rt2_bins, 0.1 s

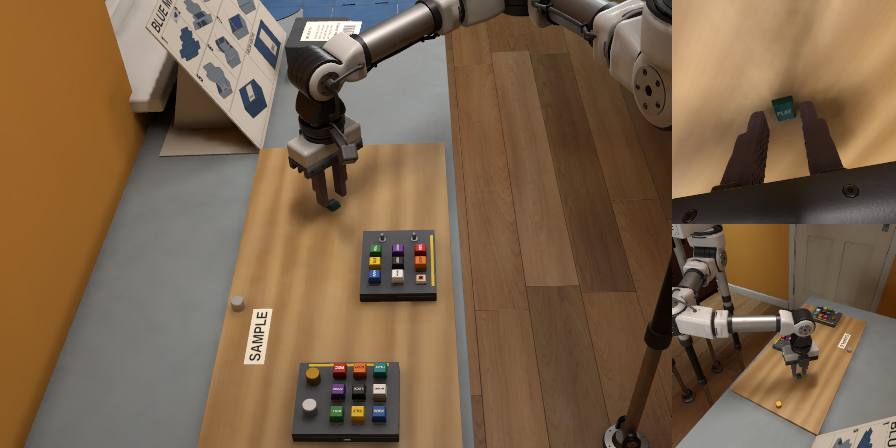R 706 -141 41, 0 0 -100, 73 68 0, 27. Base. Camera 570 855 885, 10 -73 -67, -99 -5 -9

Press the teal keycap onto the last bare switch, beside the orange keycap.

0 128 128 126 127 128 130 193 128 128 128
